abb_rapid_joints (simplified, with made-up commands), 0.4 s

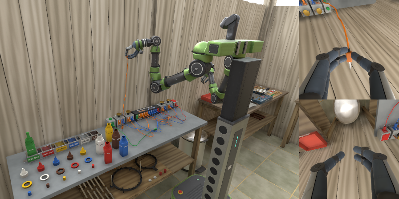R joints 24 12 131 -36 -104 -115, 484 -458 330, 42 -11 -90, 19 98 -3, 22, tips 0 -20 145, 12 19 147, -12 19 147. L joints 16 51 126 -48 -99 -149, 567 481 656, 56 45 -70, -1 84 54, 6, tips 0 12 144, 12 -11 147, -12 -12 146. Torso joints 757. Base. Camera -675 1283 902, 71 -60 -38, -63 -78 5
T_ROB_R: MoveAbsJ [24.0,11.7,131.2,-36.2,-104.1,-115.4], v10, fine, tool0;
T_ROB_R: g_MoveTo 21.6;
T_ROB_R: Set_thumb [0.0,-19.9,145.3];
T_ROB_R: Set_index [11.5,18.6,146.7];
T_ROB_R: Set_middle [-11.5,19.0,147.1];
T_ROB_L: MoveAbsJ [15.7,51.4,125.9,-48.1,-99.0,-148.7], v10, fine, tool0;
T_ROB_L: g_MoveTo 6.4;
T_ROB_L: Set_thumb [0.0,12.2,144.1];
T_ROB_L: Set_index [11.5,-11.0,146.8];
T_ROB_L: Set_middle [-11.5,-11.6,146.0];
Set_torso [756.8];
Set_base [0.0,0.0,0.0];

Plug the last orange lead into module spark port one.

T_ROB_R: g_MoveTo 21.8;
T_ROB_R: Set_thumb [0.0,-19.6,145.2];
T_ROB_R: Set_index [11.5,18.3,146.6];
T_ROB_R: Set_middle [-11.5,19.1,147.1];
T_ROB_L: MoveAbsJ [15.7,56.1,124.2,-48.2,-100.3,-150.6], v100, fine, tool0;
T_ROB_L: g_MoveTo 0.0;
T_ROB_L: Set_thumb [0.0,-11.8,131.1];
T_ROB_L: Set_index [11.5,11.0,135.8];
T_ROB_L: Set_middle [-11.5,8.4,137.0];
Set_base [0.1,0.0,0.0];
